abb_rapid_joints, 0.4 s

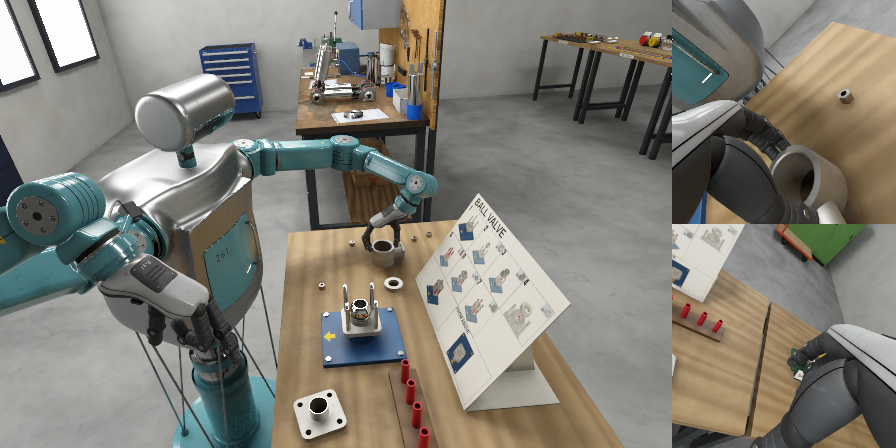R joints 45 108 -1 115 106 -81 23, 374 -427 358, 0 0 -100, 100 0 0, 72, tips 15 -12 123, 15 105 124, 6 43 74. L joints 90 43 -89 72 115 -106 -125, 461 292 64, -1 1 -100, 92 39 0, 61, tips 14 -8 125, 21 -84 125, 5 -85 126. Torso joints 289. Base. Camera 675 -712 740, -29 81 -51, 95 31 -5
T_ROB_R: MoveAbsJ [44.5,108.4,-0.7,114.6,106.5,-81.3,23.3], vmax, fine, tool0;
T_ROB_R: g_MoveTo 71.6;
T_ROB_R: Set_thumb [15.2,-12.3,123.0];
T_ROB_R: Set_index [15.2,105.4,123.7];
T_ROB_R: Set_middle [6.3,43.1,74.4];
T_ROB_L: MoveAbsJ [89.8,43.2,-89.5,71.7,115.2,-106.3,-125.2], vmax, fine, tool0;
T_ROB_L: g_MoveTo 61.2;
T_ROB_L: Set_thumb [13.8,-8.1,124.8];
T_ROB_L: Set_index [21.5,-84.0,125.5];
T_ROB_L: Set_middle [4.7,-84.6,125.9];
Set_torso [289.1];
Set_base [0.0,0.0,0.0];

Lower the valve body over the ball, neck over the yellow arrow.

T_ROB_R: MoveAbsJ [45.0,108.3,-1.1,114.6,106.4,-81.5,23.2], vmax, fine, tool0;
T_ROB_R: g_MoveTo 71.9;
T_ROB_R: Set_thumb [15.0,-12.0,123.1];
T_ROB_R: Set_index [15.5,105.6,124.2];
T_ROB_R: Set_middle [6.3,43.1,74.2];
T_ROB_L: MoveAbsJ [92.9,49.4,-84.3,81.3,122.9,-95.5,-94.7], vmax, fine, tool0;
T_ROB_L: g_MoveTo 46.4;
T_ROB_L: Set_thumb [16.8,-39.2,119.8];
T_ROB_L: Set_index [20.2,-62.3,122.3];
T_ROB_L: Set_middle [5.4,-72.0,123.9];
Set_base [-0.1,0.2,0.0];
